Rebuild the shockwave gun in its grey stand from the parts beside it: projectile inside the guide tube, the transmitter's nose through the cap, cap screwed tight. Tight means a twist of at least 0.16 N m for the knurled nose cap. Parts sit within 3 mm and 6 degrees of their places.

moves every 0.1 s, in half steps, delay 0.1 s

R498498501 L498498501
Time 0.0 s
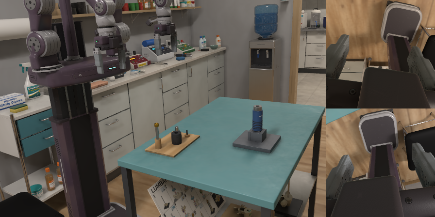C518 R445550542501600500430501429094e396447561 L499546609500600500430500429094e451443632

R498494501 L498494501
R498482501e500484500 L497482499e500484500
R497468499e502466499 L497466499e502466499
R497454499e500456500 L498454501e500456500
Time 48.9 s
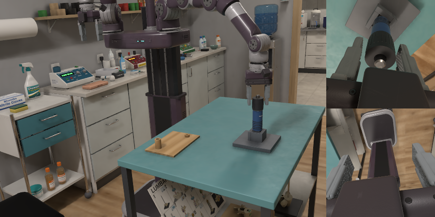C518 R412525616500600499416500554094e420422668 L583592535500600500600500492054e551491579

L498498504498436499500
hold
L501496503500498500500
hold
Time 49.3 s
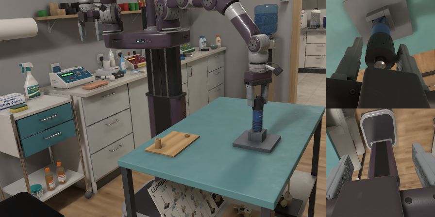C518 R412525616500600499416500554094e420422668 L583592536500600500591500541054e551491579

L499498502500500500460
L498498504500500500460
L498496504500500500460
L498496504500502500490
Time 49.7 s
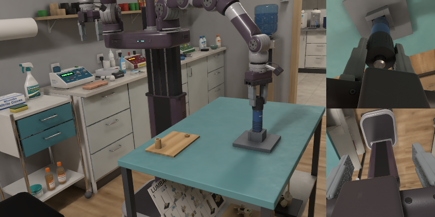C518 R412525616500600499416500554094e420422668 L583592535500600500591500541041e551491579

L498496504500526500490
L498496504500570500490
L498496504500600500500
L498496504500608500500
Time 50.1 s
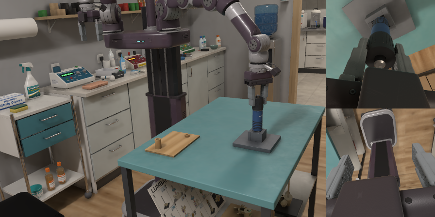C518 R412525616500600499416500554094e420422668 L583592535500600500599500517041e551491579

L499496502500610500500
L499496502499610502500
L498496504499610502500
L498496504500610500500
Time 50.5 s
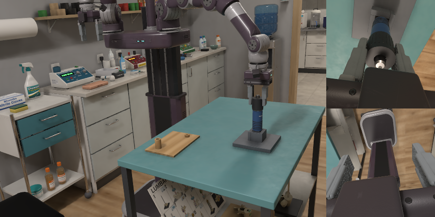C518 R412525616500600499416500554094e420422668 L583592535500600500579500439041e551491579

L498496504502610501500
L498496504502610501500
L498496504502610501500
L498496504502610501500
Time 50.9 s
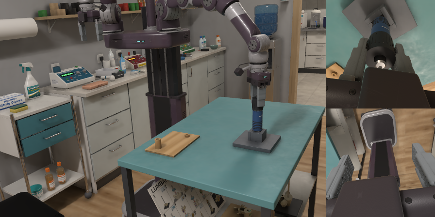C518 R412525616500600499416500554094e420422668 L583592535500600500508500400041e551491579

L497496505500610500500
L497496505500610500500
L498496504502610501500
L498496504502612501500
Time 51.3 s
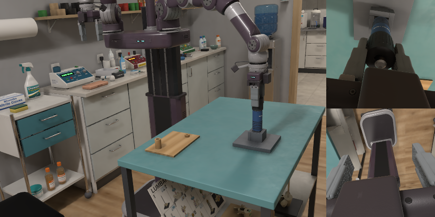C518 R412525616500600499416500554094e420422668 L583592535501600499432500427041e551490579

L498496504502612501500
L498496504500610500500
L498496504500610500500
L498496504500610500500
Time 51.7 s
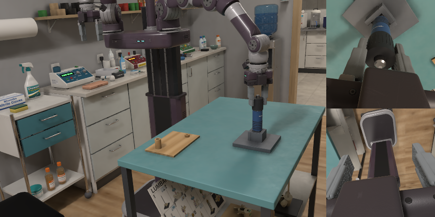C518 R412525616500600499416500554094e420422668 L583592535500600500400500502041e551491579

L498496504499610502500
L498496504501610503500
L498496504502610501500
L498496504500610500500
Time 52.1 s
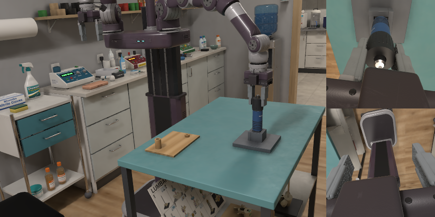C518 R412525616500600499416500554094e420422668 L583592535500600500435500576041e551491579

L498496504500610500500
L498496504502610501500
L498496504502610501500
L500496504500610500500
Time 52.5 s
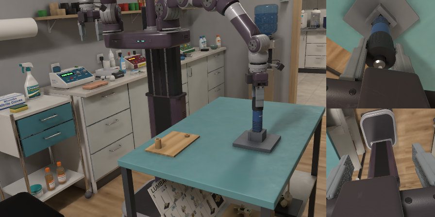C518 R412525616500600499416500554094e420422668 L583592535500600500522500597041e551491579

L500496504500586500500
L498496504500542500500
L498496504
hold
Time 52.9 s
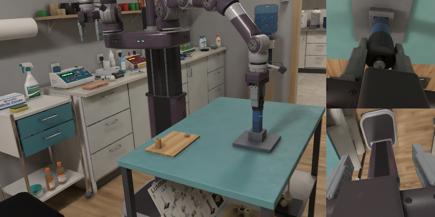C518 R412525616500600499416500554094e420422668 L583592535500600500566500575041e551491579

hold
L498496504500500500513
hold
hold
hold
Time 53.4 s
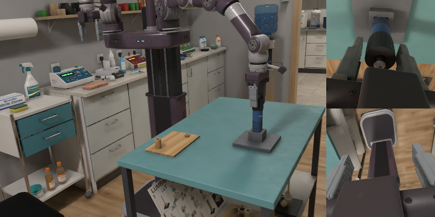C518 R412525616500600499416500554094e420422668 L583592535500600500566500575054e551491579

L501498503500474500500
L501498503500430500500
L498498504500400500500
L498498504500392500500
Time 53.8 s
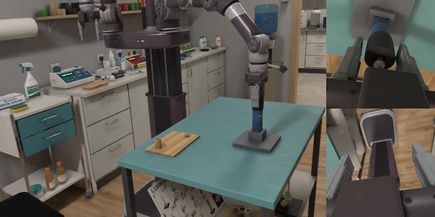C518 R412525616500600499416500554094e420422668 L583592535500600500546500589054e551491580

L498498504500390500500
L498498504500390500500
L499496502501390498500
L499496502501390498500
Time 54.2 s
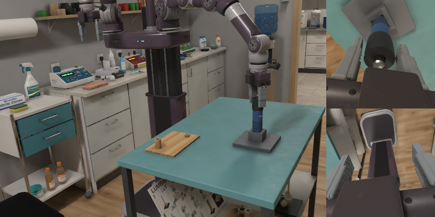C518 R412525616500600499416500554094e420422668 L583592536500600500466500594054e551491580

L498498504500390500500
L498498504500390500500
L498498504500390500500
L498498504500390500500
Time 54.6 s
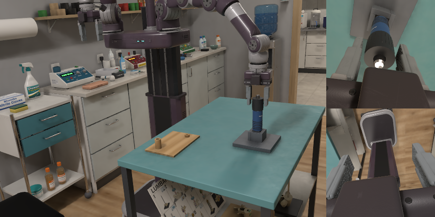C518 R412525616500600499416500554094e420422668 L583592535500600500404500528054e551492579

L501496503500390500500
L501496503498390499500
L498498504499390497500
L498498504500390500500
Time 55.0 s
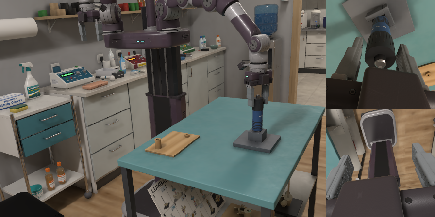C518 R412525616500600499416500554094e420422668 L583592535500600500410500456054e551491580

L499498502500390500500
L499498502500390500500
L498498504500390500500
L498496504498390499500
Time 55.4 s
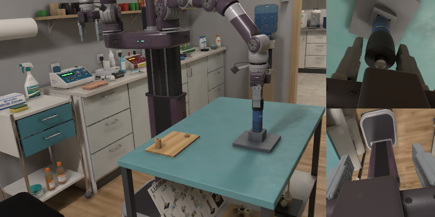C518 R412525616500600499416500554094e420422668 L583592535500600500472500404054e551492579

L499496502498390499500
L499496502500390500500
L501498503500390500500
L498498504499390497500
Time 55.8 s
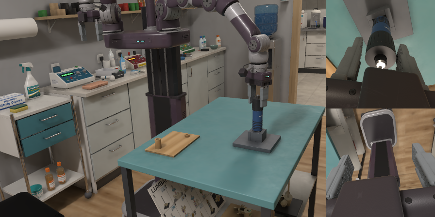C518 R412525616500600499416500554094e420422668 L583592535500600500552500415054e551492580

L498498504499390497500
L499496502500390500500
L499496502500390500500
L499498502498390499500
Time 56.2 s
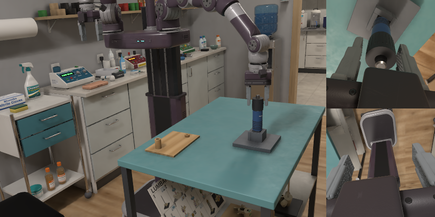C518 R412525616500600499416500554094e420422668 L583592535500600500598500482054e551492580

L498498504498414499500
L500496504500458500500
hold
L499498502
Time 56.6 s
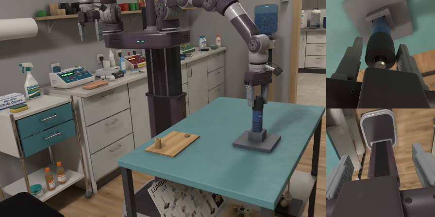C518 R412525616500600499416500554094e420422668 L583592536500600500591500541054e551492580

hold
L499498502500502500460
L498496504500500500460
L498496504500500500460
